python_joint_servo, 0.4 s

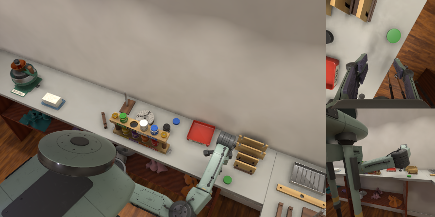R joints 87 102 -77 95 104 -101 65, 631 -311 89, 0 0 -100, -80 -60 0, 63. Torso joints 613. Base. Camera -24 -518 1405, 46 39 -80, 64 -77 -1
arm.servo_j([1.514, 1.787, -1.349, 1.664, 1.815, -1.766, 1.127])
arm.gripper.move(0.063)
torso.move(0.613)
base.move(0.000, 0.000, 0.000)

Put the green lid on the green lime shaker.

arm.servo_j([1.525, 1.721, -1.419, 1.531, 1.714, -1.724, 0.956])
